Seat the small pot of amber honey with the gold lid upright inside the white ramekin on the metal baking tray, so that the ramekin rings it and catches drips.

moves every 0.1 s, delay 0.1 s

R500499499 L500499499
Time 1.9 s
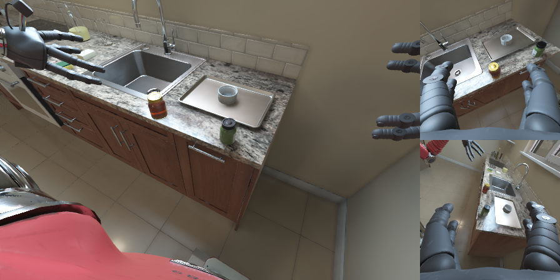C548 R575544316424534555544464582126t518426647i518574647m482574647r482426647e631580225 L419558375560552561560521423126t518574647i518426647m482426647r482574647e378590287

L502503500500498500500t500496500i500504500m500504500r500496500
L505509502499496499500t500493500i500508500m500508500r500492500
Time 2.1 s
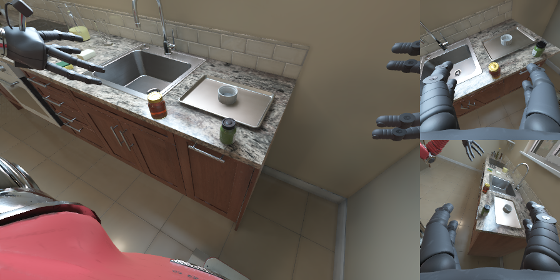C548 R575544316424534555544464582126t518426647i518574647m482574647r482426647e631580225 L419558375560552561561521423126t518574647i518426647m482426647r482574647e378590287

L509517503498494498500t500490500i500510500m500510500r500490500
L512524504498491497500t500495501i500507502m500507502r500493502
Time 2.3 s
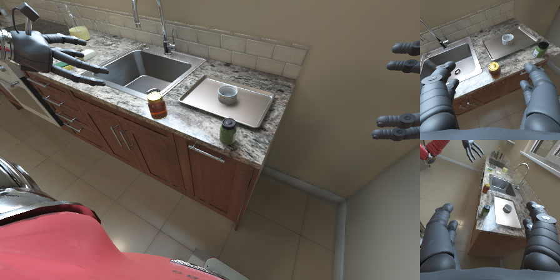C548 R575544316424534555544464582126t518426647i518574647m482574647r482426647e631580225 L421561376558552563564520425121t518569647i518432647m482432647r482568647e379591286

L516531504498488496500t500484503i500524504m500524504r500476504
L520536504497486496500t500502500i500501500m500501500r500499500
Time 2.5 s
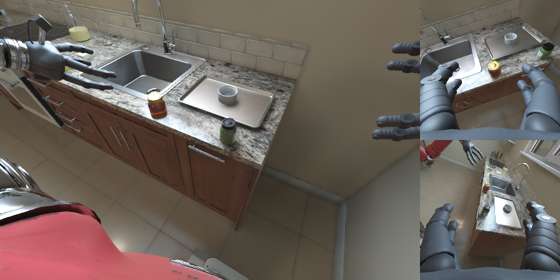C548 R575544316424534555544464582126t518426647i518574647m482574647r482426647e631580225 L423567377554551566569517430112t518564647i518436648m482436648r482564648e381594283

L522539503496486496500t500501499
L522540501497486496500t500499499i500502499m500502499r500498499
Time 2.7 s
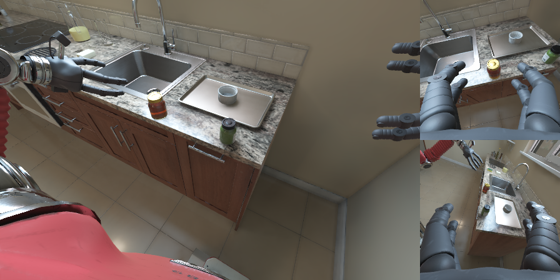C548 R575544316424534555544464582126t518426647i518574647m482574647r482426647e631580225 L428575378548552571577513438100t518560648i518445649m482445649r482555649e384599280

L521540500497486495500t500481501i500526500m500526500r500474500
L521540502497486495500t500497500i500503500m500503500r500497500
